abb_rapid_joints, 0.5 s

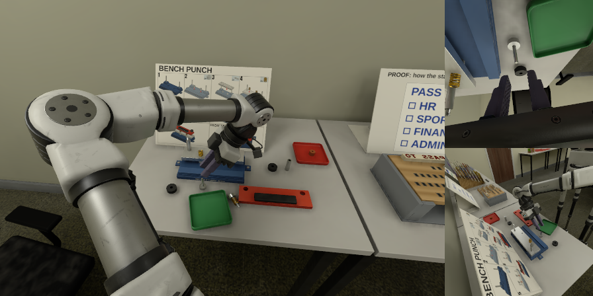R joints -51 116 98 111 81 109 21, 669 89 85, -14 58 -80, -97 -24 0, 26. Torso joints 494. Base. Head 5 40. Camera 255 7 515, 76 6 -64, 8 -100 0
MoveAbsJ [-50.5,116.1,97.9,110.6,80.5,108.6,21.0], vmax, fine, tool0;
g_MoveTo 25.6;
Set_torso [494.2];
Set_base [0.0,0.0,0.0];
Set_head [4.6,40.0];

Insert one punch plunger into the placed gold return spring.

MoveAbsJ [-47.6,114.6,102.3,110.8,83.0,108.9,18.5], vmax, fine, tool0;
Set_base [0.0,0.2,0.0];
Set_head [4.5,40.0];
